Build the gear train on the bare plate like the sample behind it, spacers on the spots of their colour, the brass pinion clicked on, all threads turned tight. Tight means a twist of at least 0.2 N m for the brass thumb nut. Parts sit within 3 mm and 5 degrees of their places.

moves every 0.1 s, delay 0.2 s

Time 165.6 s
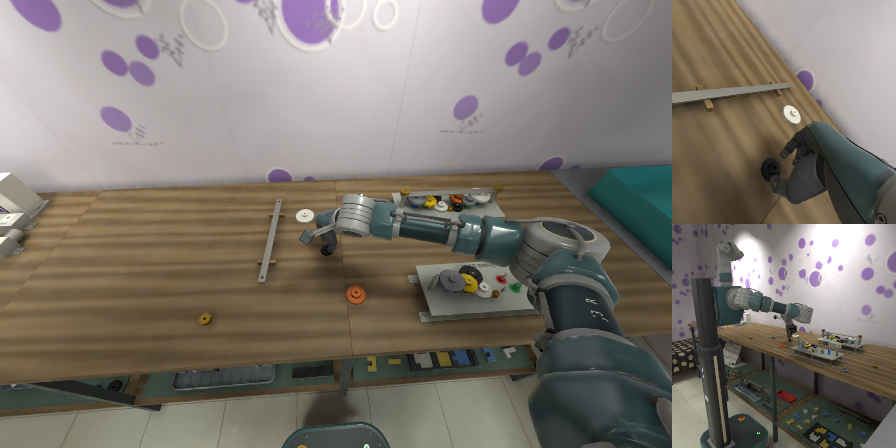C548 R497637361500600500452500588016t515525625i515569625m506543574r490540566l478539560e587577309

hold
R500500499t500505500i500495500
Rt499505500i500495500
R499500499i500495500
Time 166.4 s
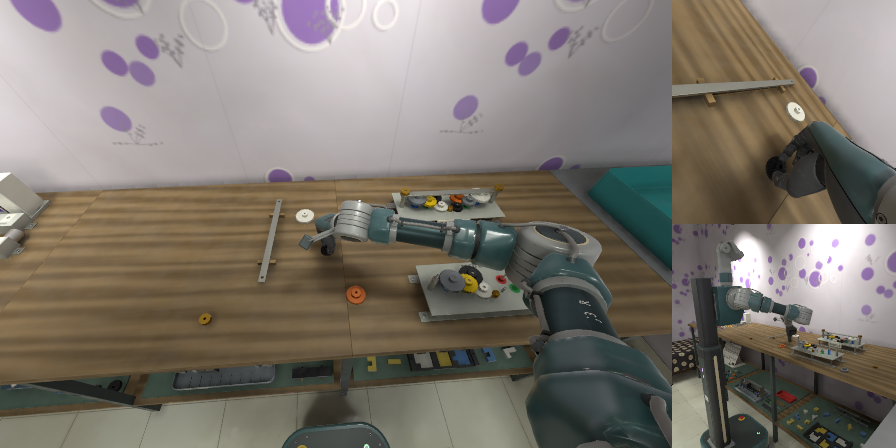C548 R497640361500600500452500588005t514532625i515563626m506543574r490540566l478539560e586579309

Ri502488496
Rm500500497r500500497l501500497
Rm500500497r500500497
Rm500500497l501500497
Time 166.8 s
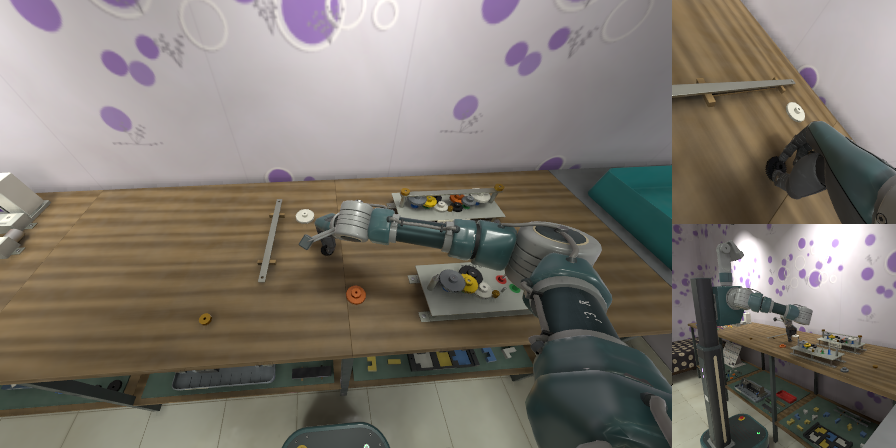C548 R497640361500600500452500588005t515533624i515563626m506544571r491540563l479539557e586579309

Rm500500497r499500497
Rt501511497m500500497l500500498
Rm500500497r500501497l500500498
R500498499
R500491499m500500497r500501498l500501499
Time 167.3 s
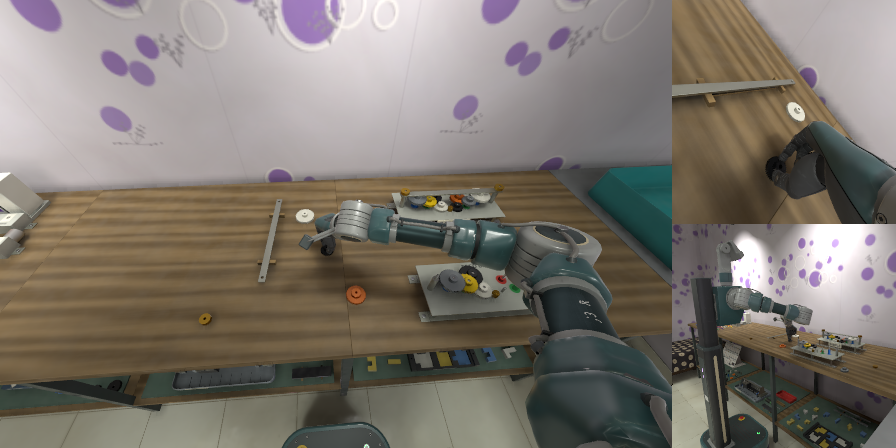C548 R497640361500600500452500588005t515533624i516563626m506544567r490540559l480539554e586579309

R501482498
R510473495
R523470490m500501499r499501499l500501499e525480490
R538474485e536480480
